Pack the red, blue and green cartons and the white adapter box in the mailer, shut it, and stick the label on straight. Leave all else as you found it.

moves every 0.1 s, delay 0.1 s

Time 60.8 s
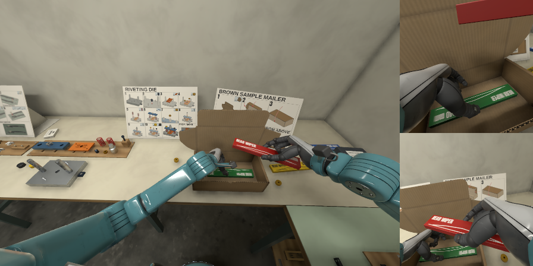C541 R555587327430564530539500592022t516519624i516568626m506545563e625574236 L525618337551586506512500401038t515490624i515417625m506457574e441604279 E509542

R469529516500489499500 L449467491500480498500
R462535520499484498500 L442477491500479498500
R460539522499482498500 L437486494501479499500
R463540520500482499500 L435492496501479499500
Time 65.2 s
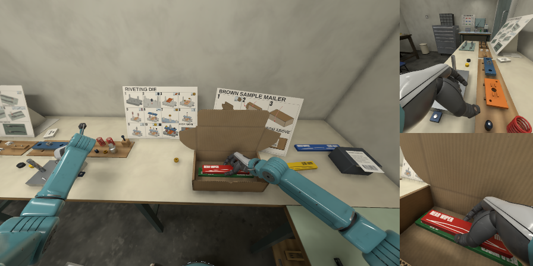C541 R531632340442582501502500600022t516519624i516568626m506545563e602590257 L351622356470575559589500546038t515490624i515417625m506457574e399596268 E509542

Rt500505500i500495499 L500477500t500508500i500492500
Rt500499500i500501500 L500464500t500513500i500487500
Ri501502500 L500457500t500514500i500487500
Rt501499500i501502500 L500454500e490486509
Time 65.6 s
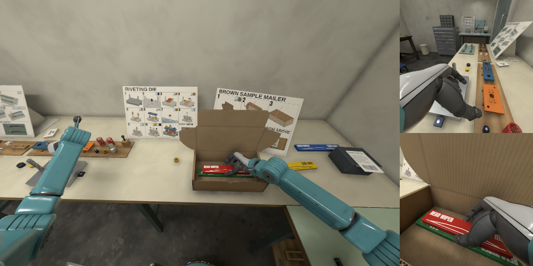C541 R531632340442582501502500600025t516517625i516570626m506545563e602590257 L351609356470575559589500546056t515501624i515405625m506457574e397593270 E509542

R500499500t500498500i500502500 L500457500e490485510
R499491499t500495500i500507500m500500502 L500465500
R501481498t499490500i499512500m500499506 L500474500
R509472497500504502500t499493500m500500506e513491496 L500486501
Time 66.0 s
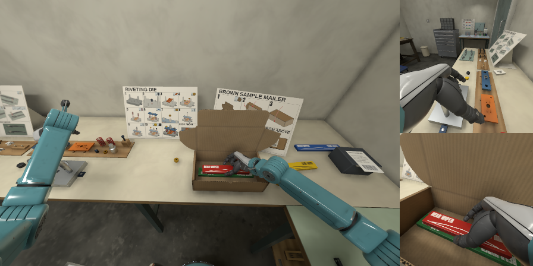C541 R531629340443582501502500600033t516512625i516577626m506544565e603589257 L352594356470575559589500546062t515506624i515401625m506457574e394588273 E509542

R519468494500509504500t499498500m500500506e519491488
R533468488501515506500t500501500m500500505e525493474 L500500500
R545469484501520508500m500499505
R551470480502522509500
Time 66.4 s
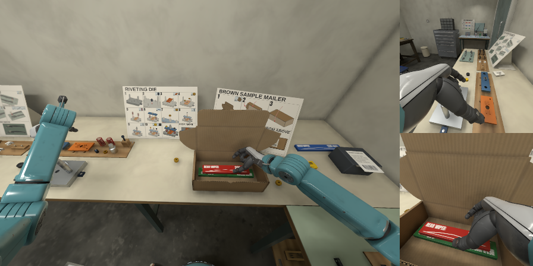C541 R544615336437577514522500597038t515510625i515583626m506544572e613586247 L351593356470575559589500546062t515506624i515401625m506457574e394588274 E509542

R551472477503523509500
R548474475504523508500
R544475474504522507500
R534479477503517506500
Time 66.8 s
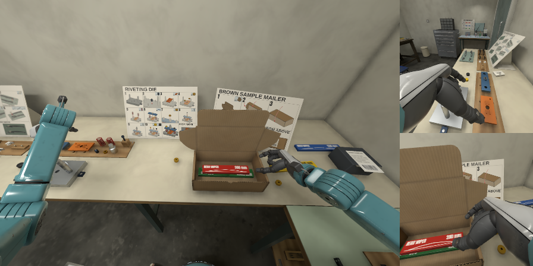C541 R564603327438568539553500585038t515510625i515583626m506543574e623580228 L351593356470575559589500546062t515506624i515401625m506457574e394588274 E509542

R524484482503513504500e511483474
R512492490502507502500
R504497497
hold
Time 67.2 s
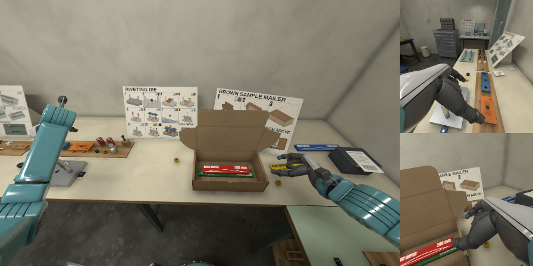C541 R570598322440564548562499578038t515510625i515583626m506543574e626575221 L351593356470575559589500546062t515506624i515401625m506457574e394588274 E509542

L500500500
hold
B500505499
B500514498
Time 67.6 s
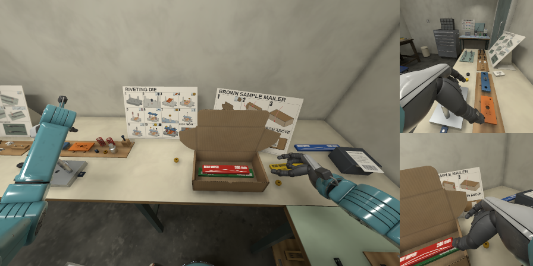C541 R570599323440564548562500578038t515510625i515583626m506543574e626575221 L351592356470575559589500546062t515506624i515401625m506457574e393588274 E509542

B500523496
B500532494
B501541493
B501549492
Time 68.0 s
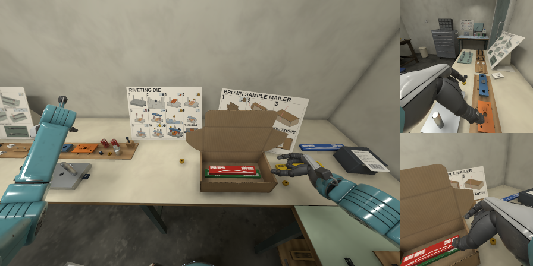C541 R570599323440564548562500578038t515510625i515583626m506543574e626575221 L351592356470575559589500546062t515506624i515401625m506457574e393588274 E509542

B501555491
B500560490
B501564489
B501566488
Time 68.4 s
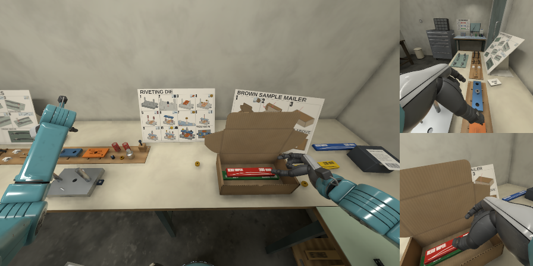C541 R570598323440564548562499578038t515510625i515583626m506543574e626575221 L351592356470575559589500546062t515506624i515401625m506457574e394588274 E509542

B501568488
B501568489
B501566489
B501563489
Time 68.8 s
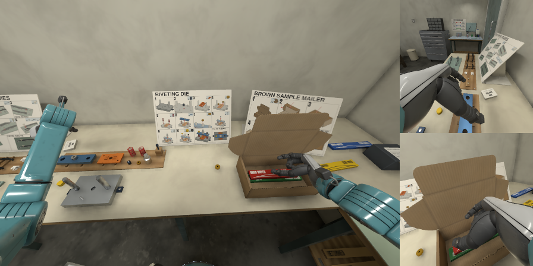C541 R571598322440564548562499578038t515510625i515583626m506543574e626575221 L352593356470575559589500546062t515506624i515401625m506457574e394588274 E509542

B501560489
B501555490
B500548492
B500541493
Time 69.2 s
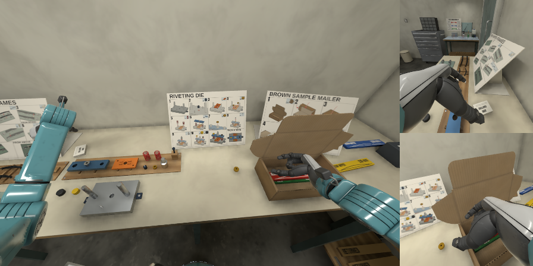C541 R571598322440564548562499578038t515510625i515583626m506543574e627575220 L352593356470575558589500546062t515506624i515401625m506457574e394588274 E509542

B500532495
B501523496
B500514497
hold
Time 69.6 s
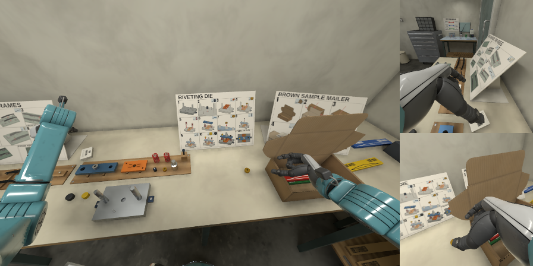C541 R571598322440564548562499578038t515510625i515583626m506543574e626575220 L352593356470575559589500546062t515506624i515401625m506457574e394588273 E509542

hold
hold
hold
hold
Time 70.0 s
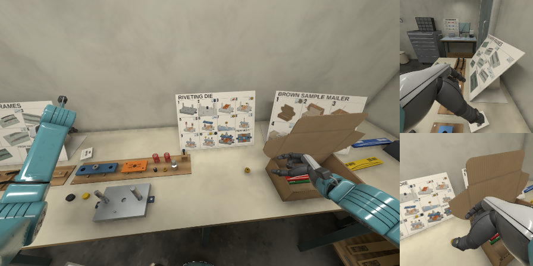C541 R570598322440564548562499578038t515510625i515583626m506543574e626575221 L351593356470575559589500546062t515506624i515401625m506457574e394588274 E509542

hold
hold
E503500
E521500
E551500
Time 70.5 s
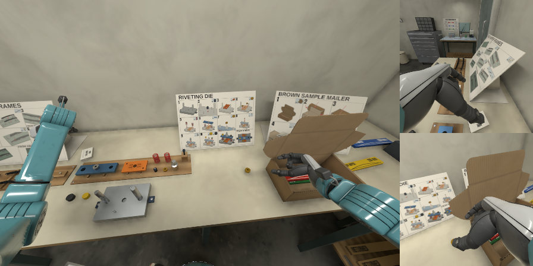C541 R571598322441564548563499578038t515510625i515583626m506543574e626575220 L353593357470575559589500545062t515506624i515401625m506457574e394588274 E510542

E579500
E592500
E583500
E555500
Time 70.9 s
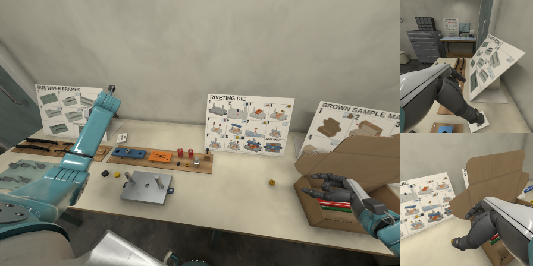C541 R596598295459564565584499554038t515510625i515583626m506543574e616575181 L400593398491575565599500515062t515506624i515401625m506457574e413588306 E528542

hold
hold
hold
hold
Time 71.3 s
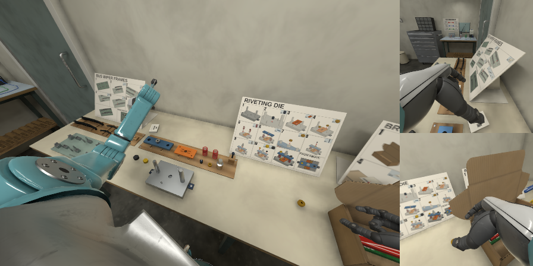C541 R604598281468564570591499542038t515510625i515583626m506543574e608575165 L424593410500575566600500501062t515506624i515401625m506457574e424588317 E536542

hold
hold
L501511499
L501524499
L503536499499500500500
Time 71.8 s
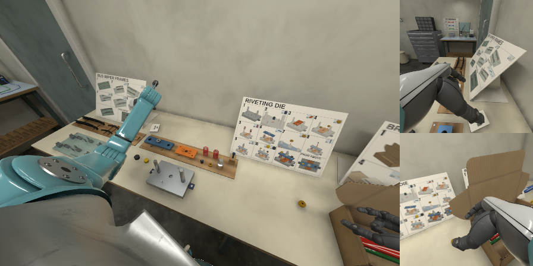C541 R604598281468564570591499542038t515510625i515583626m506543574e607575165 L425597410500575566600500500062t515506624i515401625m506457574e425590316 E536542

L504542499498500500500
L504545498497500500500
L504543498497501500500e503508492
L503536499
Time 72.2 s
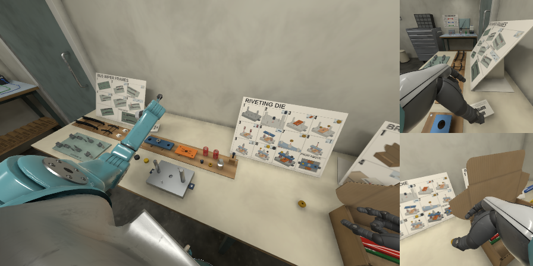C541 R604598281468564570591500542038t515510625i515583626m506543574e607575165 L426616409500578563600500500062t515506624i515401625m506457574e427594312 E536542

L501525501498500500500
L500514501
hold
hold
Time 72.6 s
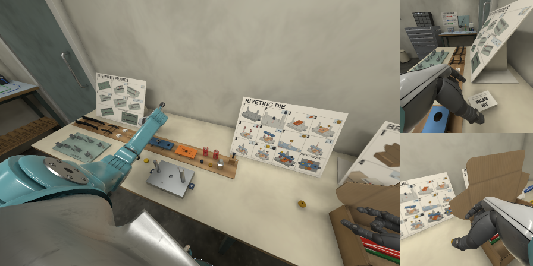C541 R604599281468564570591499542038t515510625i515583626m506543574e607575165 L426623410500579561600500500062t515506624i515401625m506457574e428595311 E536542

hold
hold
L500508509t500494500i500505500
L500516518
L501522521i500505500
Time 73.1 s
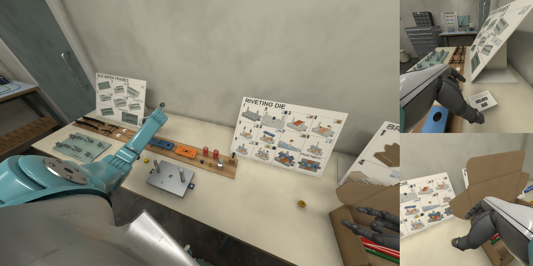C541 R604598281468564570591499542038t515510625i515583626m506543574e608576165 L426625412500579561600500500057t515503624i515404625m506457574e431594314 E536542

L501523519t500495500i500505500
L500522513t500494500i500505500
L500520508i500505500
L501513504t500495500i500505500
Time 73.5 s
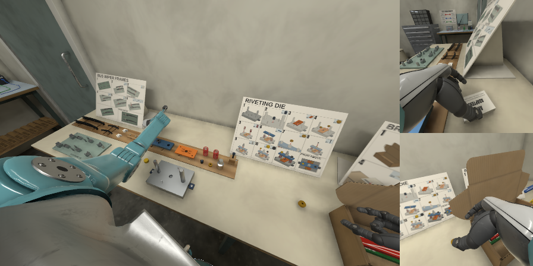C541 R604599281468564570591499542038t515510625i515583626m506543574e607575165 L426634419500579562600500500049t517497624i515410625m506457574e437592319 E536542

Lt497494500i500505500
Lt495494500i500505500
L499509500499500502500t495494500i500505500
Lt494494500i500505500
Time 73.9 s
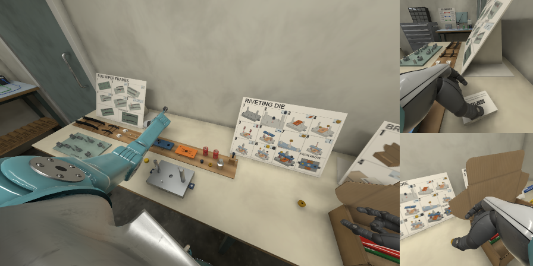C541 R604599281468564570591499542038t515510625i515583626m506543574e607576165 L427635420502578562600498499044t521495624i515416625m506457574e437592319 E536542

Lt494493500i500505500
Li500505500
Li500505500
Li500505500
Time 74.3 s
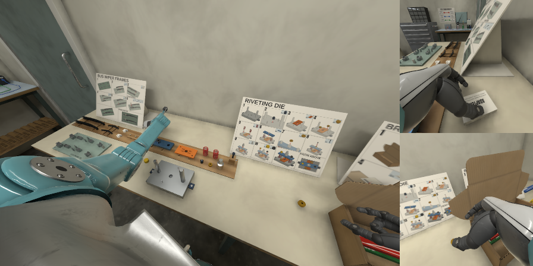C541 R604599281468564570591500542038t515510625i515583626m506543574e607576165 L427635420502578563600498499040t521494624i515422625m506457574e436592319 E536542

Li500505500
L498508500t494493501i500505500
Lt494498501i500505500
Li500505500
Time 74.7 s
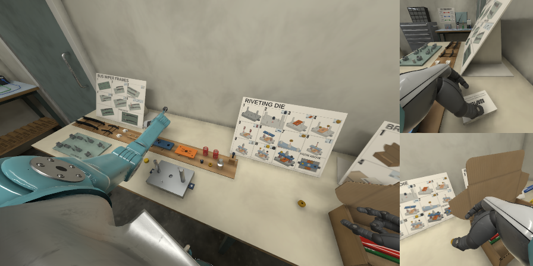C541 R604599281468564570591499542038t515510625i515583626m506543574e607576165 L427634420502578563600498499037t521494624i515428625m506457574e437592319 E536542

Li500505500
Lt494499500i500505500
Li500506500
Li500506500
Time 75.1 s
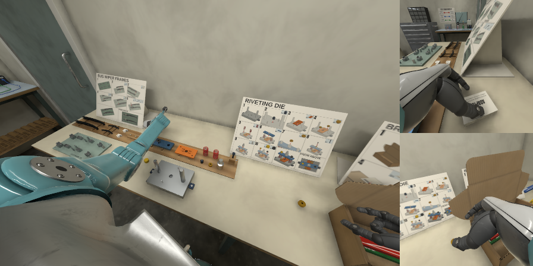C541 R604599281468564570591499542038t515510625i515583626m506543574e607576165 L427634420502578563600498499036t521496625i515434626m506457574e436592319 E536542

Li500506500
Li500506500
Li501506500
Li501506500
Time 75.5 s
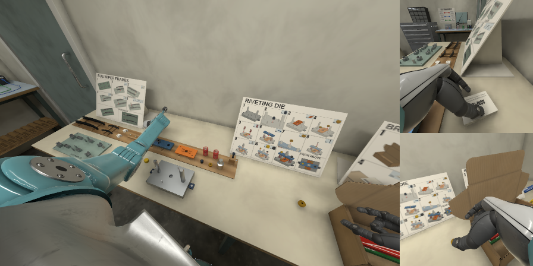C541 R604599281468564570591499542038t515510625i515583626m506543574e607576165 L427634420502578563600498499032t521496624i516441626m506457574e436592319 E536542

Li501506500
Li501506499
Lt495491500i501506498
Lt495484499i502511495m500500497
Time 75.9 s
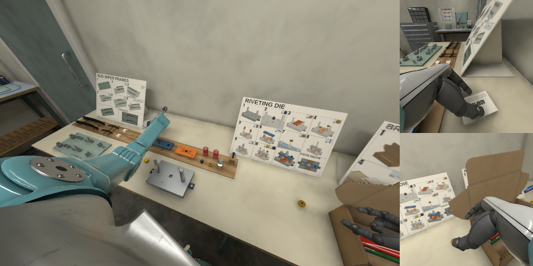C541 R604598281468564570591499542038t515510625i515583626m506543574e607576165 L427634420502578563600498499029t521496624i517448625m506457574e437592319 E536542

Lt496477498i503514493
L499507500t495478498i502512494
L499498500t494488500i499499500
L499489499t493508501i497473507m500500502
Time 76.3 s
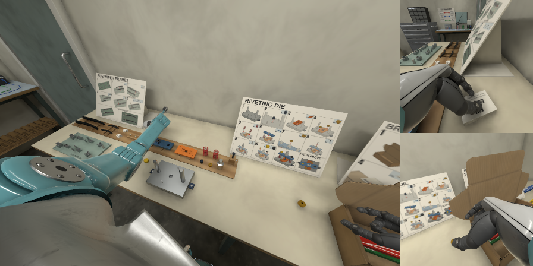C541 R604599281468564570591499542038t515510625i515583626m506543574e607576165 L427635420502578562600498499006t523480623i521462619m506456571e437592319 E536542

L504485501499500502500t494522501i496450507m500500503
L511485503500501501500t498521500i496456503
L516492504500502500500i496470499
L516497504500502500500
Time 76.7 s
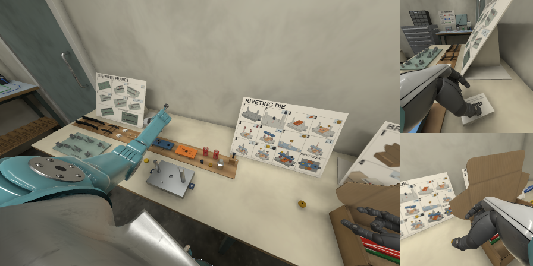C541 R604598281468564570591499542038t515510625i515583626m506543574e607575165 L430629421501579562600500499048t515498625i517414627m506457574e438591320 E536542

L510500503
hold
hold
hold
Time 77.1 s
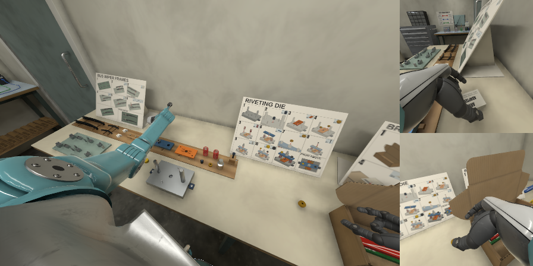C541 R604598281468564570591499542038t515510625i515583626m506543574e607575165 L433629422502579562600500497054t515501624i515406626m506457574e440591320 E536542

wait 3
L500508499t500493500i500503499
L500516499
L500520499i500504500
L500517499t500494500i500506500
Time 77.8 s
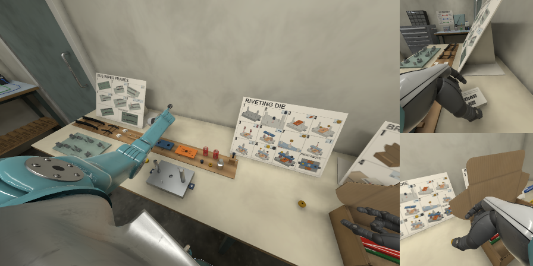C541 R604598281468564570591499542038t515510625i515583626m506543574e607575165 L433633421502579562600500497047t515495624i515409625m506457574e441591320 E536542

L500510500t500494500i500507500
Lt500494500
Lt500495500i500506500
Lt499496500i500506500
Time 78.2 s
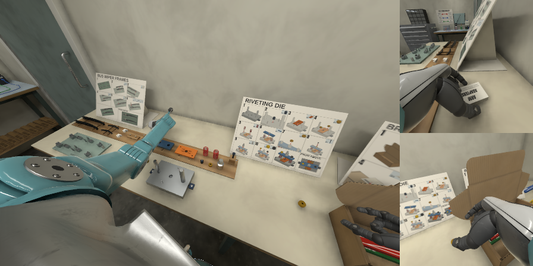C541 R604598281468564570591499542038t515510625i515583626m506543574e607575165 L433637421502579562600500497038t516490624i515416625m506457574e442591320 E536542

Lt499496500i500506500
Li500505500
Lt500497500i500505500
Lt500496500i500505500
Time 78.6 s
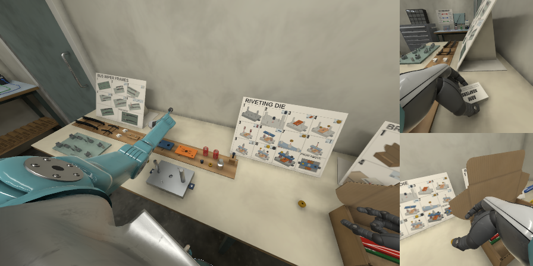C541 R604598281468564570591499542038t515510625i515583626m506543574e607575165 L433637421502579562600500497031t515486624i515423625m506457574e442591320 E536542

Lt500499500i500501500
Lt500493499i501506499m500500499
Lt501486498i502513498m500500497
Lt501481497i502518497
Lm500500497
Lt501481497i502518496m500500497
R502500499t500502500i500498500 L500498499500501500500m500500497
R511499493496503498500 L501488498500502500500m500500497e489501497
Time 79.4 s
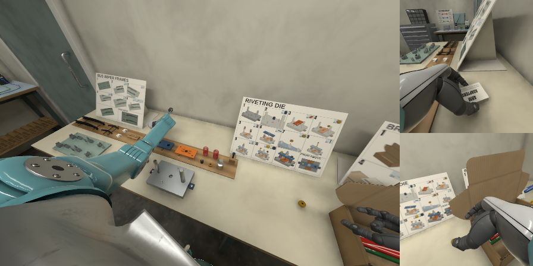C541 R604598281468564570591499542038t515510625i515583626m506543574e608575165 L433637421502579562600500497028t516484624i516425625m506456570e441591320 E536542

R521499486492506497500t500508499i500492499m500500498 L503475496501505500500m500500497
R532498479488509496500t500501500i500499500m500501500 L509465487502510500500
R541499474485511495500t500508499i500493499m500500499 L517461476502516500500m500500497
R546498471483512495500t500498500i500503500m500500501 L523461466503519499500
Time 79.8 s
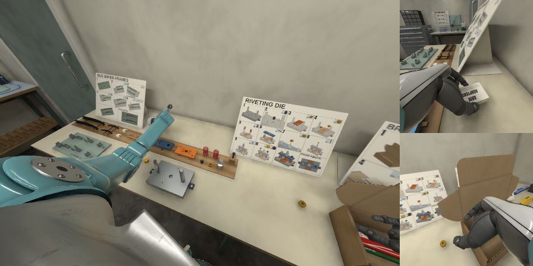C541 R615598274478574563595500532032t515514624i515578625m506544573e611566162 L436625417509578562599500486028t516484624i516426625m506456566e431595313 E536542

R548498470482512495500 L526463461503520499500
R548498470481512496500 L527467458503521499500t501480497m500499498e465503471
R548499471481513497500 L526469456503522499500e466499472
R546499472482512498500 L525470454503522498500e468497472
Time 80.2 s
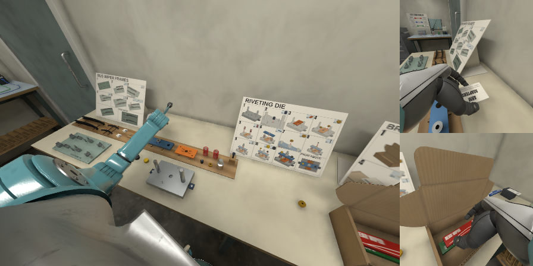C541 R636598261493589544599500515033t515514624i515580625m506544574e614558162 L448610400528575561591501458028t515484624i516425625m506456564e417597301 E536542

R543500474483511498500 L524471453503522498500e471496473
R536500479486509499500 L523471455502522498500e474493477
R526500485490507500500 L522472459502521498500e478492481
R514500492494504500500 L518475468501517498500e483492487
